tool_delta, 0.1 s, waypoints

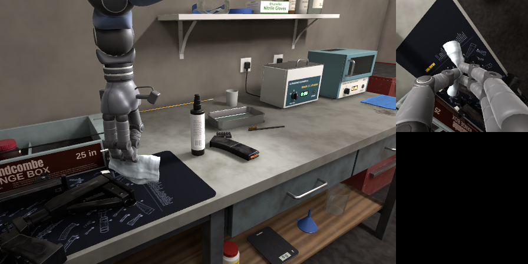R -169 287 549, 0 100 -1, -23 -1 -97, 0, tips 0 -15 176, 15 2 178, -15 3 177. Camera 419, -1 39 92, 100 1 0

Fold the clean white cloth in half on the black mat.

R504444500501500462500t500503499i500499499m500498499
